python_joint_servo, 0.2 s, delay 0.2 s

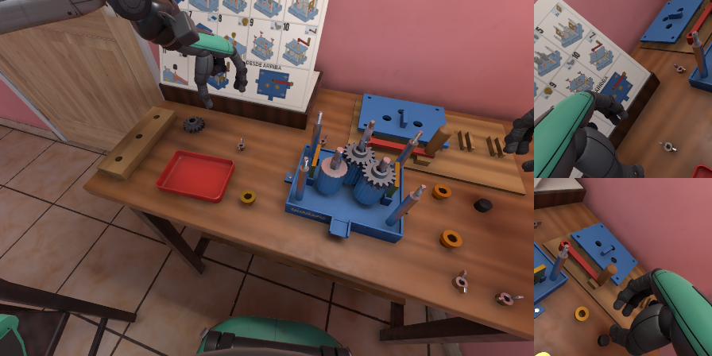R joints 139 104 -118 134 73 -72 31, 416 -345 993, 0 0 -100, 100 4 0, 18, tips 15 30 124, 24 64 125, 6 63 125, -10 40 66, -21 39 60. L joints 108 57 -97 104 90 -52 10, 552 147 976, 0 -2 -100, -77 64 -2, 64, tips 15 -7 125, 24 -86 126, 7 -86 126, -10 -40 66, -21 -39 59. Torso joints 226. Base. Head 6 46. Camera 141 9 1266, 58 8 -81, 11 -99 -2
right.servo_j([2.418, 1.809, -2.053, 2.334, 1.278, -1.257, 0.539])
right.gripper.move(0.018)
right.move_thumb(0.015, 0.030, 0.124)
right.move_index(0.024, 0.064, 0.125)
right.move_middle(0.006, 0.063, 0.125)
right.move_ring(-0.010, 0.040, 0.066)
right.move_little(-0.021, 0.039, 0.060)
left.servo_j([1.882, 0.990, -1.698, 1.817, 1.571, -0.903, 0.169])
left.gripper.move(0.064)
left.move_thumb(0.015, -0.007, 0.125)
left.move_index(0.024, -0.086, 0.126)
left.move_middle(0.007, -0.086, 0.126)
left.move_ring(-0.010, -0.040, 0.066)
left.move_little(-0.021, -0.039, 0.059)
torso.move(0.226)
base.move(0.000, 0.000, 0.000)
head.move(0.111, 0.804)

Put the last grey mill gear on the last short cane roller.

right.servo_j([2.418, 1.808, -2.053, 2.333, 1.278, -1.257, 0.539])
right.move_thumb(0.014, 0.030, 0.124)
right.move_index(0.023, 0.063, 0.125)
right.move_little(-0.022, 0.039, 0.059)
left.servo_j([1.827, 1.059, -1.769, 1.694, 1.464, -0.812, 0.255])
left.move_thumb(0.015, -0.008, 0.125)
